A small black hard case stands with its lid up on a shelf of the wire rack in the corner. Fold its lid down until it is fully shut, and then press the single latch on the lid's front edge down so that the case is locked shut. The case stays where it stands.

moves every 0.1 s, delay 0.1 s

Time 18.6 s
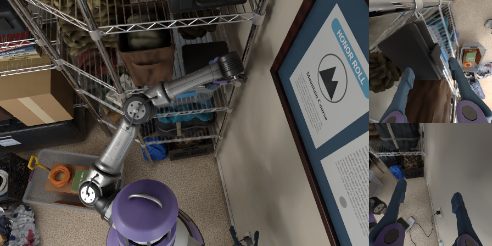C567 R566840264506561579597513482100e499811173 L526729397482588543492543410078e463706351

L493479483516502498500e477471488
L493482482514502497500e479479491
L494485486512501497500
L498492493507501498500
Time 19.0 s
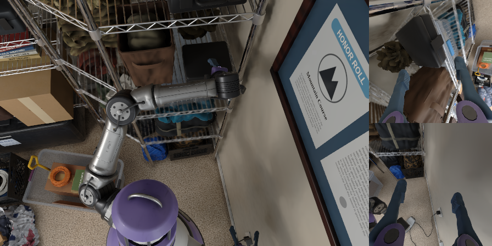C567 R566840264506561579597513482100e499811173 L523720389485575564491563423100e453694346

hold
L500500500
hold
hold
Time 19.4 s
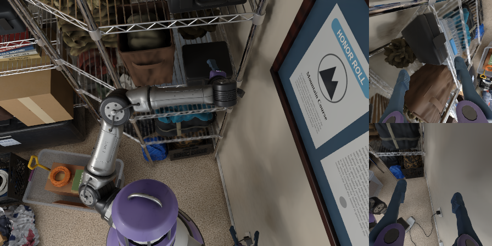C567 R567840264506562579597513482100e499811173 L522717387487571569491568427100e451691345

hold
hold
hold
hold
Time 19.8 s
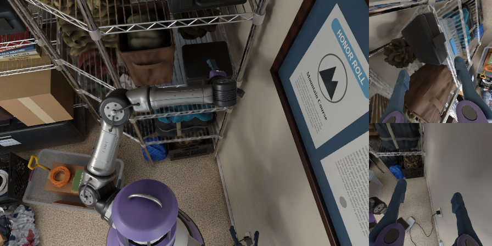C567 R566840264506562579597513482100e499811173 L522717387487572569491568427100e451691345

hold
hold
hold
hold
